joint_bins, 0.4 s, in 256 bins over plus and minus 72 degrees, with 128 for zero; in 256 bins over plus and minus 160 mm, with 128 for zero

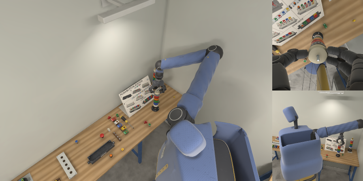R joints 53 120 -81 118 -61 4 -106, 245 -803 1084, 0 0 -100, -96 -29 0, 47, tips 0 -36 160, 15 33 160, -15 35 161. Torso joints 889. Base. Camera 220 346 2386, 14 -65 -75, -98 -19 -1

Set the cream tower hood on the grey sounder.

128 128 127 128 129 128 128 85 128 123 131 128 132 130 128 132 132 128 128 128 128
